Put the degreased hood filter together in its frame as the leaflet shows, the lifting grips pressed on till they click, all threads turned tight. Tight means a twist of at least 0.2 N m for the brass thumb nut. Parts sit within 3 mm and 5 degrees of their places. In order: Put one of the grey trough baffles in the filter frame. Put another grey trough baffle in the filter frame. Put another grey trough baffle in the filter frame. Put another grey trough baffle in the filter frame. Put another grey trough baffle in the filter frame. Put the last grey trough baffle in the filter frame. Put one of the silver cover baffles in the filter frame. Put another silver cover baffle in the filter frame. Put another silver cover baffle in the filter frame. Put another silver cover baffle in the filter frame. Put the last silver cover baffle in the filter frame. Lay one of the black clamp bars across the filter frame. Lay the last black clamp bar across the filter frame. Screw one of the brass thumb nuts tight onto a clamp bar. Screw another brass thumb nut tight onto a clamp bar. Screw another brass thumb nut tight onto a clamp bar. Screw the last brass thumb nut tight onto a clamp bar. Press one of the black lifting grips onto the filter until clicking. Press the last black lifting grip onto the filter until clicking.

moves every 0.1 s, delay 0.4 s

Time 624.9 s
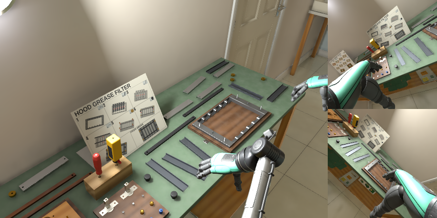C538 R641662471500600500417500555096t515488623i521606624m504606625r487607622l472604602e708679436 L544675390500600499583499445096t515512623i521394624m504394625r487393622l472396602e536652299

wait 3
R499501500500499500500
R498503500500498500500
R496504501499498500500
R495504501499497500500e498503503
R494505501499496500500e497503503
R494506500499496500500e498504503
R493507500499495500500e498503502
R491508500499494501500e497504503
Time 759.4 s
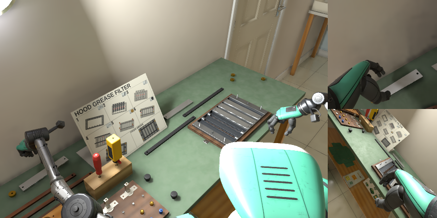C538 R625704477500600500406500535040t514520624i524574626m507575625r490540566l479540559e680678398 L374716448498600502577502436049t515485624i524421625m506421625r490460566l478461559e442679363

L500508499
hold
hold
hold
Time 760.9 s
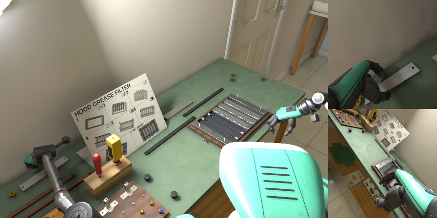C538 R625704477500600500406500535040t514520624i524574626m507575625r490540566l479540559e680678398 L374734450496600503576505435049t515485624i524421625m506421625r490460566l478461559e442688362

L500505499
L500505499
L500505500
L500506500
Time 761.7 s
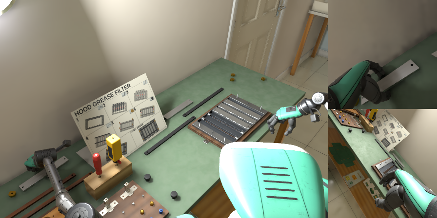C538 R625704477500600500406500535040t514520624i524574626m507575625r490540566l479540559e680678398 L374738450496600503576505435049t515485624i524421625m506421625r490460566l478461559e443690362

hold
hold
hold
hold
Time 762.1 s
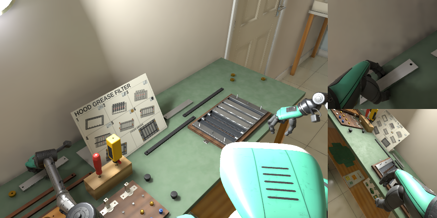C538 R625704477500600500406500535040t514520624i524574626m507575625r490540566l479540559e680678398 L374739450496600503576505435048t514485624i524421625m506421625r490460566l478461559e443690362

Lt500495500i500504500m500504500
Lt500490500i500510500m500510500
Lt500487500i500512500m500512500
Lt500495500i500501500m500501500
Lt500497499i500501499m500501499r500500499
Lt501492498i499503499m500503498r500500497l501499498
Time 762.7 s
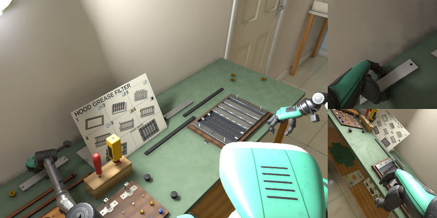C538 R625704477500600500406500535040t514520624i524574626m507575625r490540566l479540559e680678398 L374739450496600503576505435048t515485624i524422626m506422625r490460566l478461559e443690362

Li499505499m500505498
Lt501491498i499506499m500506498r500500497l501499497
L500497500m500505499r500500497
L500492500r500500497l500500498
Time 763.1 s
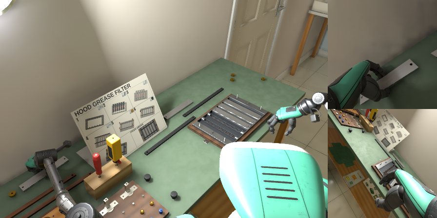C538 R625704477500600500406500535040t514520624i524574626m507575625r490540566l479540559e680678398 L374739450496600503576505435034t515478624i524429625m506429625r490460565l478461559e443690362

L500482500r500500497l500500498
L500468500l500500498
L500454500500500499500r500499497l500499498
L500442500
L501437500l500499498
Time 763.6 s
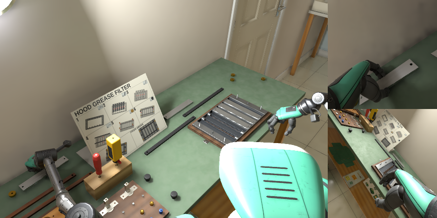C538 R625704477500600500406500535040t514520624i524574626m507575625r490540566l479540559e680678398 L374738450496600503576505435032t515477624i523430625m506430625r490460561l479460555e443690362

L501435500499500500500
L501435499499500499500t500491499r500499499
L503435499499502499500
L508440496499505499500
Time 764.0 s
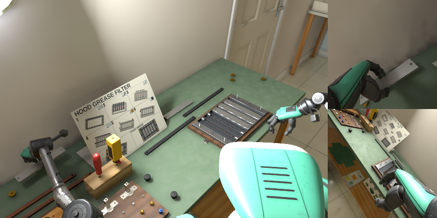C538 R625704477500600500406500535040t514520624i524574626m507575625r490540566l479540559e680678398 L374722450497600504576505435032t515477624i523430625m506430625r490459558l478459553e442684363

L518453491499512500500i500504499r499499499l500499499
L525467485499517500500e483503468
L529479480499521500500e478509461
L533485479500524499500
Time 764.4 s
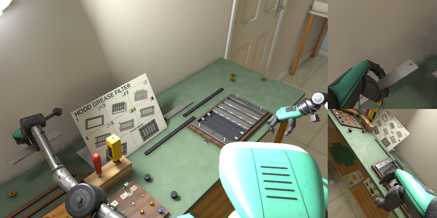C538 R625704477500600500406500535040t514520624i524574626m507575625r490540566l479540559e680678398 L374695450498600503576504435032t515477624i523430625m506430625r490459557l478459551e446671370

L537490478499525499500
L539490478499526499500
L538489479499526499500
L537490478499526498500
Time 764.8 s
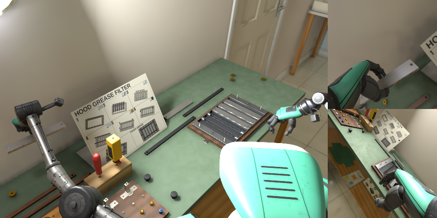C538 R625704477500600500406500535040t514520624i524574626m507575625r490540566l479540559e680678398 L383680445498600502560503420032t515477624i524430625m506430625r490458556l478458551e442668361

L537490478499526498500
L538490478499526499500
L538490479499526499500
L538490479499526499500
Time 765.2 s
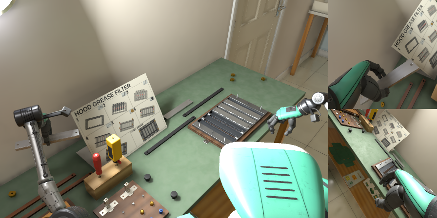C538 R625704477500600500406500535040t514520624i524574626m507575625r490540566l479540559e680678398 L398675436498600502529503404032t515477624i524430625m506430625r489458556l478458551e437672348

L538490479498526499500
L537490479498525499500
L535491481499524499500
L531492483499521499500e500499494
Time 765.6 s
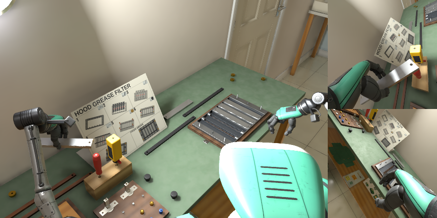C538 R625704477500600500406500535040t514520624i524574626m507575625r490540566l479540559e680678398 L413671427499600502493502400032t515477624i524430625m506430625r489458556l478458551e436673342

L523494487499516499500
L515496491499510499500
L508499496499505499500
hold
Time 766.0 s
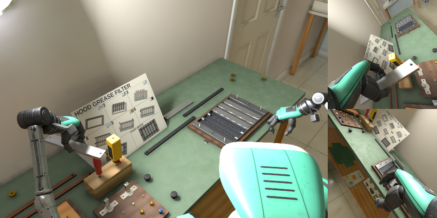C538 R625704477500600500406500535040t514520624i524574626m507575625r490540566l479540559e680678398 L428667419499600501460500408032t515477624i524430625m506430625r489458556l478458551e436674339

hold
hold
L500499499
B501497501
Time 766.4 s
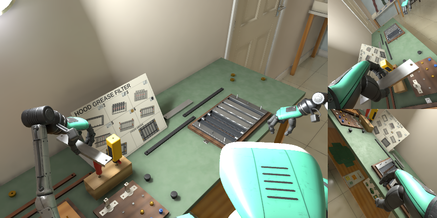C538 R625704477500600500406500535040t514520624i524574626m507575625r490540566l479540559e680678398 L434665415500600500445500416032t515477624i524430625m506430625r489458556l478458551e436673338

B504491502
B507484504
B510476506
B513468509
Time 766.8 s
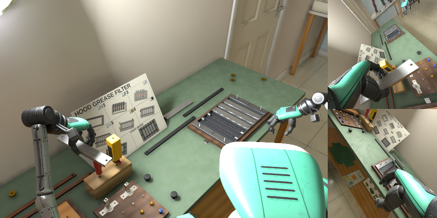C538 R625704477500600500406500535040t514520624i524574626m507575625r490540566l479540559e680678398 L435665415500600500445500416032t515477624i524430625m506430625r489458556l478458551e436673338

Lt501490498r500499500 B516461510
B519455512
B521449513
B524444515
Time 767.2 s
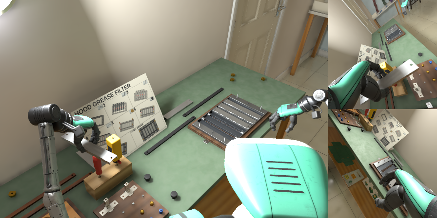C538 R629704483500600500406500534040t514520624i524574626m507575625r490540566l479540559e684678403 L439665418500600500446500416032t515477624i524430625m506430625r489458556l478458551e440673341

B526439516
B528435517
B528433518
B529431518
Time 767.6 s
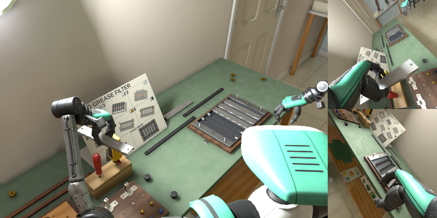C538 R639704499500600500405500530040t514520624i524574626m507575625r490540566l479540559e696678420 L452665427500600500449500414032t515477624i524430625m506430625r490457556l478458551e455673349

B530430519
B531429519
B530430518
B529432517
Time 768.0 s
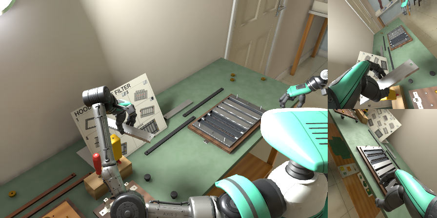C538 R653704521500600500403500526040t514520624i524574626m507575625r490540566l479540559e713678444 L469665441500600500454500411032t515477624i524430625m506430625r490457556l478458551e475673363

B528435517
B527438517
B525441516
B522446514
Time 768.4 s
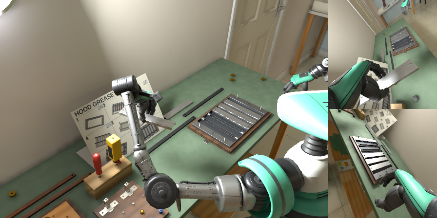C538 R666704546500600500402500521040t514520624i524574626m507575625r490540566l479540559e730678473 L487665457500600500458500409032t515477624i524430625m506430625r490457556l478458551e497673379

B520452512
B517459511
B515465509
B511472507
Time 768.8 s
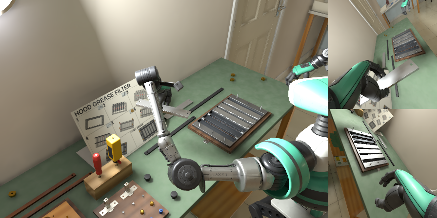C538 R676704569500600500401500516040t514520624i524574626m507575625r490540566l479540559e744678499 L501665471500600500462500407032t515477624i524430625m506430625r490457556l478458551e515673394

B508480505
B505488504
hold
hold
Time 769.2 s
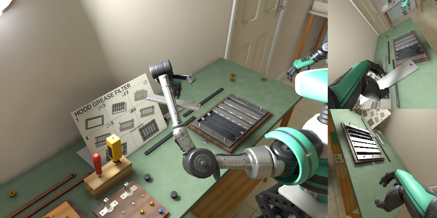C538 R682704584500600500401500513040t514520624i524574626m507575625r490540566l479540559e753678517 L511665481500600500465500406032t515477624i524430625m506430625r490457556l478458551e528673405

hold
hold
hold
hold
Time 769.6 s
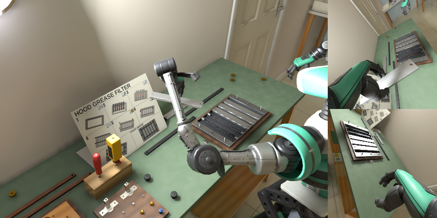C538 R684704588500600500401500512040t514520624i524574626m507575625r490540566l479540559e755678523 L513665483500600500466500406032t515477624i524430625m506430625r490457556l478458551e532673408

hold
hold
L504503502500501500500
L511508506500502500500
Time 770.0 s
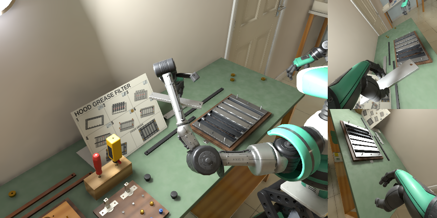C538 R684704587500600500401500512040t514520624i524574626m507575625r490540566l479540559e755678523 L513665483500600500466500406032t515477624i524430625m506430625r490457556l478458551e532673408

L520516513500504500500
L529523519501505500500
L537529524501507500500t502490498m499504499
L542533526501508499500
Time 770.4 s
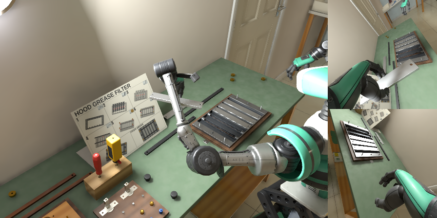C538 R683704587500600500401500512040t514520624i524574626m507575625r490540566l479540559e755678523 L514666484500600500465500406032t515477624i524430625m506430625r490457556l478458551e532673408

L544536528501508499500
L545536529501508499500
L545536529502508499500e499508508
L545536529502508499500e499508512
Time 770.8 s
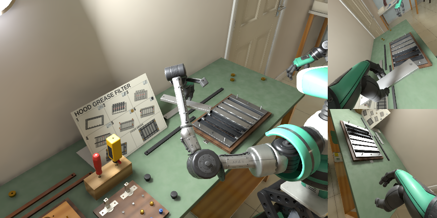C538 R684704587500600500401500512040t514520624i524574626m507575625r490540566l479540559e755678523 L526676491500600500458500409032t515477624i524430625m506430625r490457556l478458551e532676406

L544536528502508499500
L545537528501508499500
L544537529501508499500
L544536530502508499500
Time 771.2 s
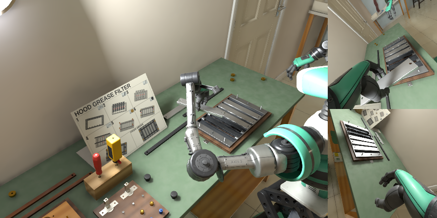C538 R683704587500600500401500512040t514520624i524574626m507575625r490540566l479540559e755678523 L544691503501600502448502415032t516477624i524430625m506430625r490457556l478458551e531680408

L544536529502508500500e502515530
L544536527502508500500t500490498e504515531
L538535524501507500500e505515528
L529534519501505499500
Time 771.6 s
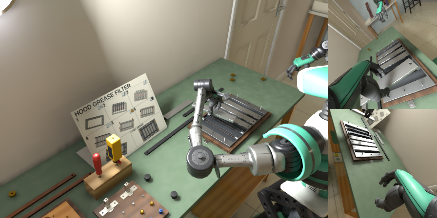C538 R683704587500600500401500512040t514520624i524574626m507575625r490540566l479540559e755678523 L562706515502600502439503421032t516477624i524430625m506430625r490457556l478458551e531686417

L516528511501503499500
L506519504
L501509501
hold
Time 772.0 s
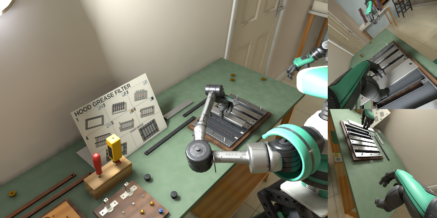C538 R684704587500600500401500512040t514520624i524574626m507575625r490540566l479540559e755678523 L578720525503600503431504428032t515477624i524430625m506430625r490457556l478458551e532692429

hold
hold
hold
Lt499490498
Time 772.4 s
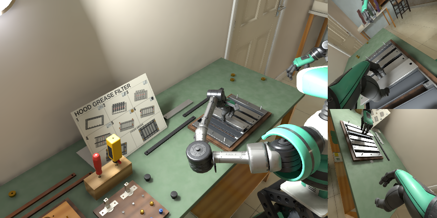C538 R683704587500600500401500512040t514520624i524574626m507575625r490540566l479540559e755678523 L581727527504600504430506429032t515477624i524430625m506430625r490457556l478458551e534696432

L500501500501501501500
L500504501501501502500
L500505501
L500505501
L500505500
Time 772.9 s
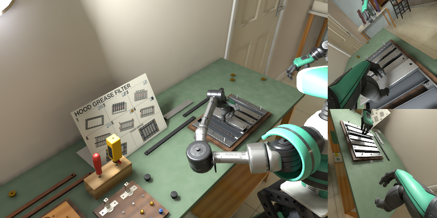C538 R684704587500600500401500512040t514520624i524574626m507575625r490540566l479540559e755678523 L581727527504600504430506429032t515477624i524430625m506430625r490457556l478458551e534696432

L500505500
L500505499
L500505500
L500505500
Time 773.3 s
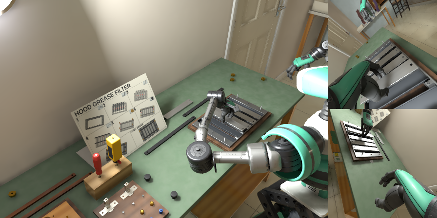C538 R684704587500600500401500512040t514520624i524574626m507575625r490540566l479540559e755678523 L581730528502600505429505430032t514477624i524430625m506430625r490457556l478458551e534697432

L500505500
L500505499
L500505499
L500504500t502491498
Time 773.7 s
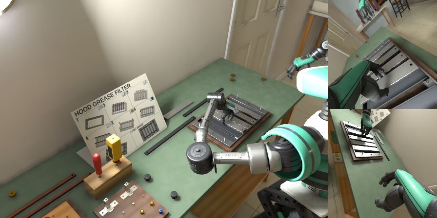C538 R684704587500600500401500512040t514520624i524574626m507575625r490540566l479540559e755678523 L581732528502600505429505430032t514477624i524430625m506430625r490457556l478458551e534697432

L500504500
L500504500
L500504499
L500499500
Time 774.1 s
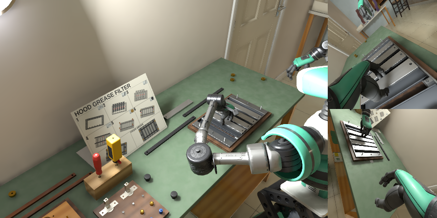C538 R684704587500600500401500512040t514520624i524574626m507575625r490540566l479540559e755678523 L581734528502600505429505430032t514477624i524430625m506430625r490457556l478458551e534698431

L500499500
hold
hold
hold
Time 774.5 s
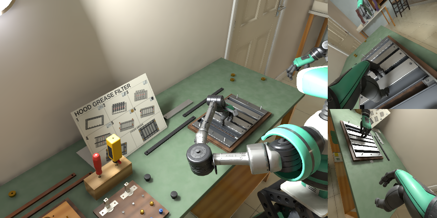C538 R684704587500600500401500512040t514520624i524574626m507575625r490540566l479540559e755678523 L581735528502600505429505430032t515477624i524430625m506430625r490457556l478458551e534699431

hold
Lt500492498i500504499m500503499
L499500499t500497500i500501500m500501500
Lt500501500i500499500m500499500
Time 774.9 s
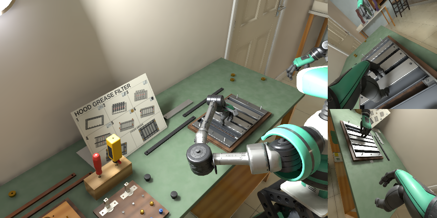C538 R684704587500600500401500512040t514520624i524574626m507575625r490540566l479540559e755678523 L581735528502600505429505430032t515477624i524430625m506430625r490457556l478458551e534699431

L500498499t500501500i500499500m500499500
L500493500t500502500i500498500m500498500
L499486501500499500500t500502500i500498500m500498500
L493476504500495500500m500498500
L485469508500488500500m500498500r500500503l500501501
L473472515500479500500r500501504l500502503
